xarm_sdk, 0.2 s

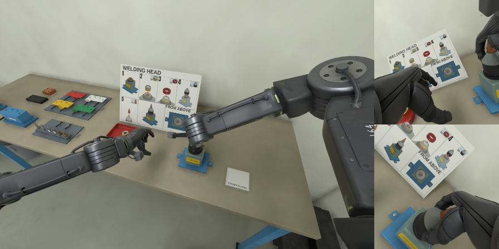R 503 -80 126, -1 1 -100, 96 -29 -1, 45, tips 15 10 105, 19 67 105, 5 67 105, -9 36 47, -18 35 42. L 501 90 143, 20 -36 -91, -95 16 -28, 39, tips 13 -4 104, 13 -75 105, 6 -36 62, -8 -34 56, -18 -33 50. Base. Head -6 45. Camera 135 -8 603, 70 -7 -71, -11 -99 0
right.set_servo_cartesian([503.2, -80.3, 125.9, -179.4, -0.7, 73.3])
right.set_gripper_position(473)
right.move_thumb(14.6, 9.6, 104.8)
right.move_index(19.3, 66.9, 105.0)
right.move_middle(5.4, 67.3, 105.4)
right.move_ring(-8.8, 35.8, 46.6)
right.move_little(-18.3, 35.1, 42.4)
left.set_servo_cartesian([500.8, 90.1, 143.2, -163.1, -18.2, -105.1])
left.set_gripper_position(412)
left.move_thumb(12.7, -3.8, 104.2)
left.move_index(12.9, -74.7, 105.5)
left.move_middle(5.6, -36.1, 62.0)
left.move_ring(-8.2, -33.8, 55.7)
left.move_little(-17.8, -32.7, 49.8)
base.move(0.0, 0.0, 0.0)
head.move(-6.0, 45.1)

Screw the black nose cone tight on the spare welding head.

right.set_servo_cartesian([502.5, -80.7, 125.3, -179.8, 0.3, 36.8])
right.set_gripper_position(318)
right.move_thumb(15.6, 30.8, 101.8)
right.move_index(17.8, 54.1, 103.1)
right.move_middle(5.5, 55.8, 103.3)
right.move_ring(-9.0, 36.0, 46.3)
right.move_little(-18.0, 35.1, 42.3)
left.set_servo_cartesian([500.8, 90.6, 143.0, -163.1, -18.3, -105.1])
left.set_gripper_position(411)
left.move_thumb(12.7, -3.9, 104.2)
left.move_index(12.5, -75.2, 105.4)
left.move_middle(5.6, -36.1, 61.9)
left.move_ring(-8.3, -33.6, 54.9)
left.move_little(-18.1, -33.1, 49.4)
base.move(0.0, 0.1, 0.0)
